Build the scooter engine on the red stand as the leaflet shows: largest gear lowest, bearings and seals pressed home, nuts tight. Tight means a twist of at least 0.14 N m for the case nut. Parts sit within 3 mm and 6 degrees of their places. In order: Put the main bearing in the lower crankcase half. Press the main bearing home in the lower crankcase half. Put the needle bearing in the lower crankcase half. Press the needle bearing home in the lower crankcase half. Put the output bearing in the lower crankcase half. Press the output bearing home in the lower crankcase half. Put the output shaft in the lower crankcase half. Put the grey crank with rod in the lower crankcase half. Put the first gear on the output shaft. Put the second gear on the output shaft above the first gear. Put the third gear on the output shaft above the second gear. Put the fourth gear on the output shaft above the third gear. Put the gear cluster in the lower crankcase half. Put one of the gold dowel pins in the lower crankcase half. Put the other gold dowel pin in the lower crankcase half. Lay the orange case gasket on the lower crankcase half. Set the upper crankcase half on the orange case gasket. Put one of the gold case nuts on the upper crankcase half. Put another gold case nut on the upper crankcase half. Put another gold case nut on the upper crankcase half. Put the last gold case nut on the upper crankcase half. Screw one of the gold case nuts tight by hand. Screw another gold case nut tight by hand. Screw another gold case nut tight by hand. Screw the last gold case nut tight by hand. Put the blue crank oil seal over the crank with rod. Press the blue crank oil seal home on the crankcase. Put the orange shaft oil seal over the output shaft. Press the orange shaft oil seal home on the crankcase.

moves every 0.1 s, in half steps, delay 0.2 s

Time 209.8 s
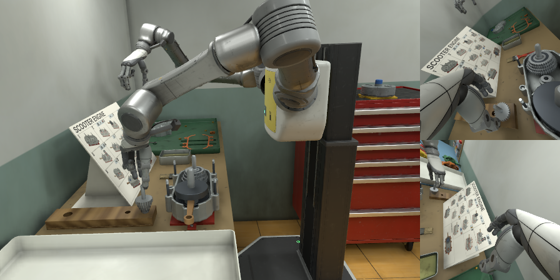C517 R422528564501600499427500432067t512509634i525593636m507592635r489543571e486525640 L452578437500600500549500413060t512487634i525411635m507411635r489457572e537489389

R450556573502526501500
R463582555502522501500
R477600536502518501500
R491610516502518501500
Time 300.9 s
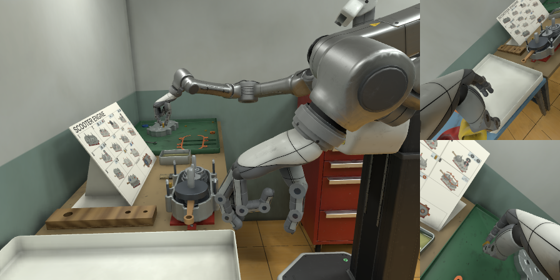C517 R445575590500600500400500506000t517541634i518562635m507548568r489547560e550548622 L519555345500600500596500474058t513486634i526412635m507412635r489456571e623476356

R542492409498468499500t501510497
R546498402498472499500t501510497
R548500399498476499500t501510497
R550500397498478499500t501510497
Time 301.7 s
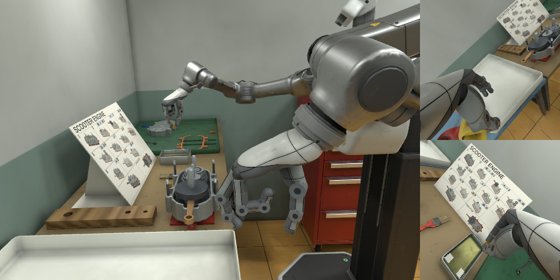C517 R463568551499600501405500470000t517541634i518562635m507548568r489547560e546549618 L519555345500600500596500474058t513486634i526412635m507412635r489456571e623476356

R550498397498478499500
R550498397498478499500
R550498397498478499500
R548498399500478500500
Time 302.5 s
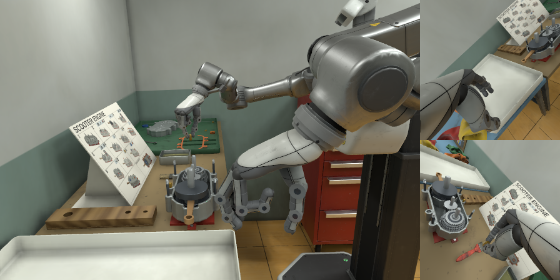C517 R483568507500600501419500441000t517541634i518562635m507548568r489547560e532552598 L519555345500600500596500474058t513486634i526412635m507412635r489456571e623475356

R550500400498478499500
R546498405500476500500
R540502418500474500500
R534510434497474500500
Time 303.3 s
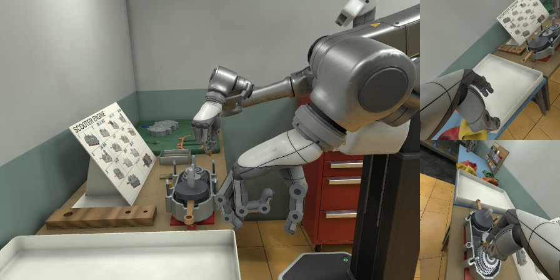C517 R500571469500600500443500418000t517541634i518562635m507548568r489547560e523554572 L519555345500600500596500474058t513486634i526412635m507412635r489456571e623475356

R505540494499494502500
R502528501
R503514503
hold
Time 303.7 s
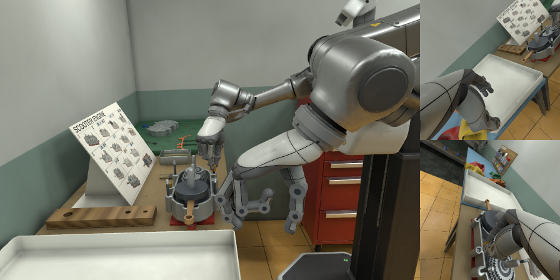C517 R502582464500600500448500414000t517541634i518562635m507548568r489547560e525561569 L519555345500600500596500474058t513486634i526412635m507412635r489456571e623475356

hold
hold
R500498503
hold
hold
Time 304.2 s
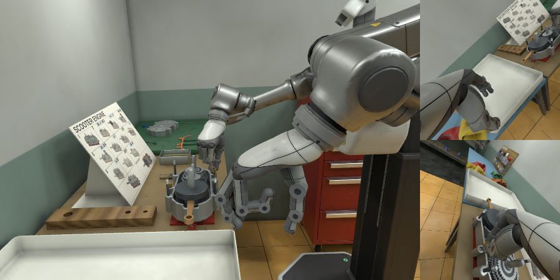C517 R502584464500600500448500414000t517541634i518562635m507548568r489547560e525562569 L519555345500600500596500474058t513486634i526412635m507412635r489456571e623475356

hold
R503504505497498503500
R503510508495498506500
R503514508
R503512505
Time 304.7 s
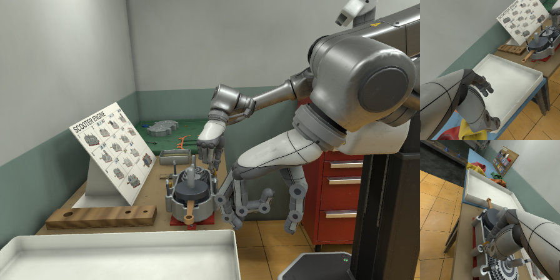C517 R502584464499600499449499414000t517541634i518562635m507548568r489547560e525562570 L519555345500600500596500474058t513486634i526412635m507412635r489456571e623475356

R504508501
hold
hold
hold
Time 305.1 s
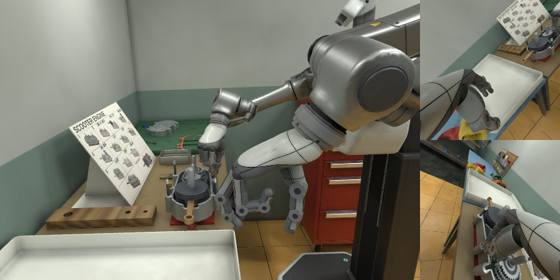C517 R502587465497600498449497414000t517541634i518562635m507548568r489547560e527565571 L519555345500600500596500474058t513486634i526412635m507412635r489456571e623475356

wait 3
R502500501
R502502501500500503500
R503504503
R503506503
R502506501
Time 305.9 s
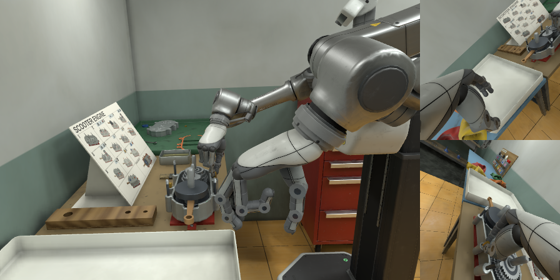C517 R502587465497600498449497414000t517541634i518562635m507548568r489547560e527565571 L519555345500600500596500474058t513486634i526412635m507412635r489456571e623475356

R502506501
R502506501
R503506503
R503504503
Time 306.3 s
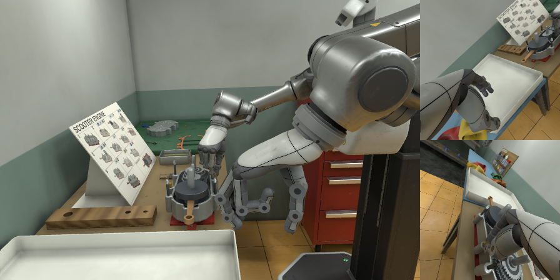C517 R502589465496600498449497414000t517541634i518562635m507548568r489547560e527567571 L519555345500600500596500474058t513486634i526412635m507412635r489456571e623475356

hold
hold
Rt500505499i500495499
Rt500501500i500499500
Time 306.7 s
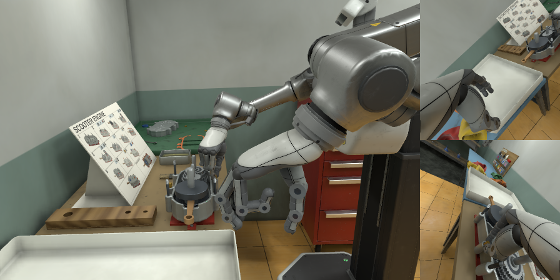C517 R503590465496600498449496414000t517541634i518562635m507548568r489547560e528567572 L519555345500600500596500474058t513486634i526412635m507412635r489456571e623475356

Rt500499500i500501500
hold
Ri500501500
Rt500499500i500502500
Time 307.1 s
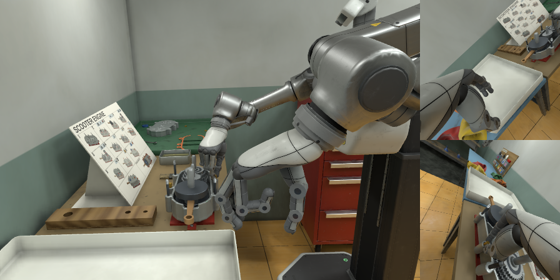C517 R503590465496600498449496414000t517539634i518563635m507548568r489547560e528567572 L519555345500600500596500474058t513486634i526412635m507412635r489456571e623475356

Rt500498499i500504500
hold
Rt500499500i500504501
hold
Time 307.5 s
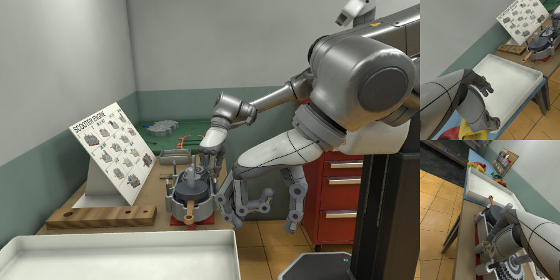C517 R503590465496600498449496414002t516538634i518564635m507548568r489547560e528567572 L519555345500600500596500474058t513486634i526412635m507412635r489456571e623475356

R502492501i499504500
R502476501i499504500
R502464501t500499500i499501500m500500502r500499502
R502458501t500498500i500499500m500499505r500498506
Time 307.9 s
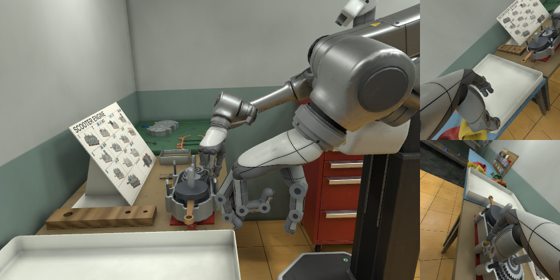C517 R502588465496600498449496414005t516537634i517568635m507548568r489547560e527566571 L519555345500600500596500474058t513486634i526412635m507412635r489456571e623475356

R502468501i500498500m500497506r500497507
R502484501m500499507r500498507
R502494501r500499505
Rt500499500m500501504
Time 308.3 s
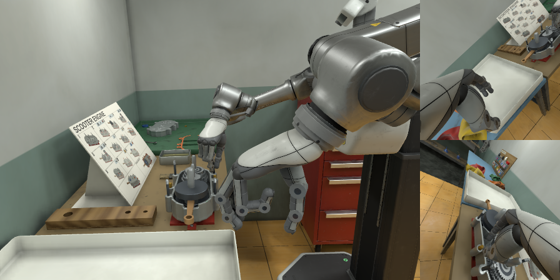C517 R502582465496600498449496414005t516535634i517567635m507546575r489544568e526562571 L519555345500600500596500474058t513486634i526412635m507412635r489456571e623475356

hold
Rt500498501i499502501r500500501
Rt498490502i498513503
Rt496475502i499529502m500500501
Rt494464499i500537498m500500502
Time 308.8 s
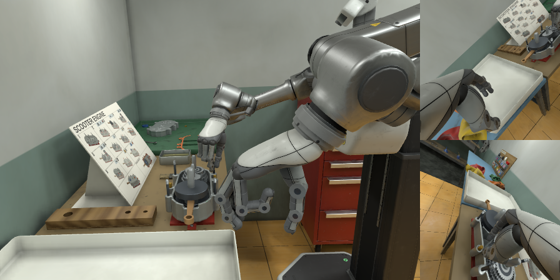C517 R502582465496600498449496414009t516533635i517569636m507547578r489543571e525562571 L519555345500600500596500474058t513486634i526412635m507412635r489456571e623475356

Rt495467497i501530496
hold
hold
hold
